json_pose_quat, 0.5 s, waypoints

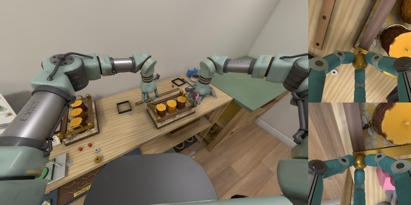R 543 -294 100, 0 0 -100, 96 -28 0, 17, tips 0 -17 146, 15 9 146, -14 7 146. L 570 -6 115, 7 -2 -100, -21 -98 1, 20, tips 0 18 146, 15 -9 146, -15 -8 146. Base. Head -4 45. Camera 108 -7 552, 70 -5 -71, -6 -100 0
{"right": {"position": [0.543, -0.294, 0.100], "rotation": [0.001, -0.799, -0.601, 0.001], "gripper": 0.017, "thumb": [0.000, -0.017, 0.146], "index": [0.015, 0.009, 0.146], "middle": [-0.014, 0.007, 0.146]}, "left": {"position": [0.570, -0.006, 0.115], "rotation": [0.008, 0.994, -0.103, 0.038], "gripper": 0.020, "thumb": [0.000, 0.018, 0.146], "index": [0.015, -0.009, 0.146], "middle": [-0.015, -0.008, 0.146]}, "base": [0.000, 0.000, 0.000], "head": [-0.065, 0.786]}

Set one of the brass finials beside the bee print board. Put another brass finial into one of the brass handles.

{"right": {"position": [0.543, -0.294, 0.099], "rotation": [0.002, -0.799, -0.601, 0.003], "gripper": 0.003, "thumb": [0.001, -0.008, 0.143], "index": [0.005, 0.001, 0.140], "middle": [-0.005, 0.004, 0.142]}, "left": {"position": [0.571, -0.005, 0.096], "rotation": [0.008, 0.994, -0.103, 0.036], "gripper": 0.005, "thumb": [-0.001, 0.010, 0.142], "index": [0.007, -0.003, 0.142], "middle": [-0.007, -0.002, 0.142]}}
